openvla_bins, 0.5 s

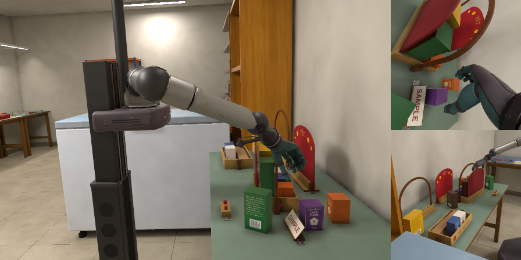R 337 151 994, 41 91 -8, 57 -19 80, 82, tips 15 -2 125, 21 95 125, 4 95 125, -13 95 122, -28 95 107. Base. Camera 523, -5 -98 -17

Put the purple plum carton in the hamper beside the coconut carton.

152 160 117 126 55 130 217 128 128 128 128 128 128 128 128 128 128 128 128 128 128 128 128 128 128
